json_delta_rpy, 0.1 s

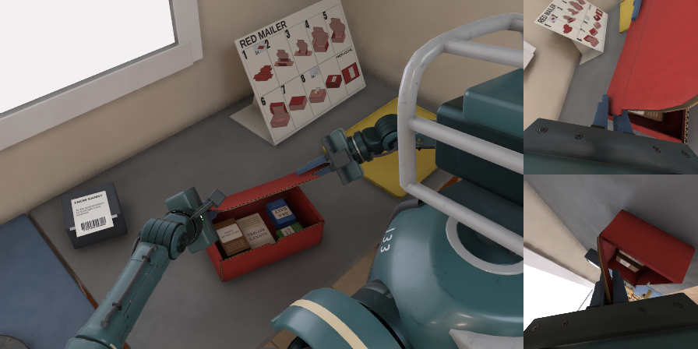R 452 -100 130, 48 72 -51, -73 0 -69, 8. L 496 111 129, 47 -70 -53, -74 2 -68, 10. Base. Camera -74 416 836, 57 -44 -69, -61 -79 -1

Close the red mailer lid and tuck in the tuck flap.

{"right": {"position": {"x": -3.6, "y": -12.4, "z": 15.2}, "rotation": {"roll": -1.3, "pitch": 1.0, "yaw": -0.8}, "grip": 0.44}, "left": {"grip": 0.00}}
